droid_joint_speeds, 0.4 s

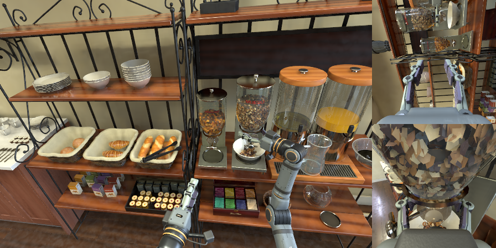R joints 104 35 73 39 -90 -10, 559 -440 1210, 100 9 1, 9 -100 0, 69. L joints 108 -8 86 49 -97 -83, 429 -26 1244, 56 -83 0, 6 4 -100, 51. Torso joints 286. Camera 57 215 1797, 70 -45 -55, -59 -80 -9

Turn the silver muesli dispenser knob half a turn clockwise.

[-0.22, 0.22, -0.13, 0.30, 0.23, -0.17, 0.44, 0.00, 0.01, 0.00, 0.01, 0.00, 0.00, 0.52, 0.000]
